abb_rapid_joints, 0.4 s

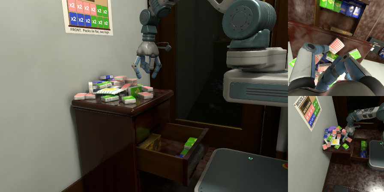R joints -75 95 35 89 -4 51 -77, 544 23 673, 10 1 -99, 49 87 6, 60, tips 0 -41 157, -23 0 97, 0 38 157, 15 0 129. Torso joints 354. Base. Camera 45 853 793, 52 -83 -23, -85 -52 -4
MoveAbsJ [-75.0,94.6,34.8,88.6,-4.3,51.3,-76.8], vmax, fine, tool0;
g_MoveTo 59.6;
Set_thumb [0.0,-41.0,157.2];
Set_index [-22.8,0.0,96.8];
Set_middle [0.0,37.7,156.9];
Set_ring [14.9,0.0,129.4];
Set_torso [353.8];
Set_base [0.0,0.0,0.0];

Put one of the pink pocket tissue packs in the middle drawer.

MoveAbsJ [-75.4,94.3,36.2,88.9,-3.1,49.1,-77.3], vmax, fine, tool0;
g_MoveTo 62.9;
Set_thumb [0.0,-41.3,157.0];
Set_index [-23.6,0.0,98.1];
Set_middle [0.0,41.1,156.9];
Set_ring [17.4,0.0,126.8];
